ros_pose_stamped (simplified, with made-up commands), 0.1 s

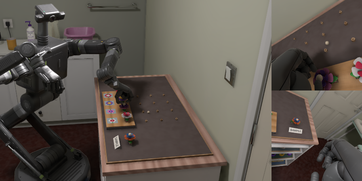R 400 -342 260, 0 0 -100, 100 0 0, 14, tips 17 27 106, 18 67 108, 6 43 74, -10 40 66, -21 39 60. L 558 36 75, 0 0 -100, -59 -81 0, 9, tips 17 -30 106, 18 -64 108, 6 -44 73, -10 -40 64, -21 -39 59. Base. Camera 1296 -1310 893, -40 81 -43, 89 45 2
right_pose: {position: {x: 0.4002, y: -0.3421, z: 0.2605}, orientation: {x: -0.707, y: -0.707, z: -0.002, w: 0.002}}
right_gripper: {position: 0.0138}
right_thumb: {thumb_x: 0.0169, thumb_y: 0.0266, thumb_z: 0.1059}
right_index: {index_x: 0.0176, index_y: 0.0672, index_z: 0.1077}
right_middle: {middle_x: 0.0057, middle_y: 0.0434, middle_z: 0.0743}
right_ring: {ring_x: -0.0097, ring_y: 0.0405, ring_z: 0.0656}
right_little: {little_x: -0.0214, little_y: 0.0387, little_z: 0.0595}
left_pose: {position: {x: 0.5582, y: 0.0365, z: 0.0749}, orientation: {x: -0.950, y: 0.311, z: 0.002, w: 0.001}}
left_gripper: {position: 0.0094}
left_thumb: {thumb_x: 0.0173, thumb_y: -0.0296, thumb_z: 0.1063}
left_index: {index_x: 0.0175, index_y: -0.0644, index_z: 0.1077}
left_middle: {middle_x: 0.0063, middle_y: -0.0436, middle_z: 0.0728}
left_ring: {ring_x: -0.0101, ring_y: -0.0395, ring_z: 0.0636}
left_little: {little_x: -0.0214, little_y: -0.0390, little_z: 0.0586}
base: {forward: 0.0000, left: 0.0000, turn_left: 0.000}

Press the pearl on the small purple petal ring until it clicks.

right_pose: {position: {x: 0.4001, y: -0.3421, z: 0.2605}, orientation: {x: -0.707, y: -0.707, z: -0.002, w: 0.002}}
right_gripper: {position: 0.0136}
right_middle: {middle_x: 0.0057, middle_y: 0.0435, middle_z: 0.0745}
right_ring: {ring_x: -0.0098, ring_y: 0.0405, ring_z: 0.0657}
right_little: {little_x: -0.0212, little_y: 0.0388, little_z: 0.0601}
left_pose: {position: {x: 0.5580, y: 0.0362, z: 0.0768}, orientation: {x: -0.950, y: 0.311, z: 0.002, w: 0.001}}
left_gripper: {position: 0.0022}
left_thumb: {thumb_x: 0.0173, thumb_y: -0.0346, thumb_z: 0.1063}
left_index: {index_x: 0.0176, index_y: -0.0593, index_z: 0.1077}
left_middle: {middle_x: 0.0063, middle_y: -0.0432, middle_z: 0.0737}
left_ring: {ring_x: -0.0097, ring_y: -0.0406, ring_z: 0.0664}
left_little: {little_x: -0.0214, little_y: -0.0386, little_z: 0.0597}
base: {forward: 0.0001, left: -0.0001, turn_left: 0.000}
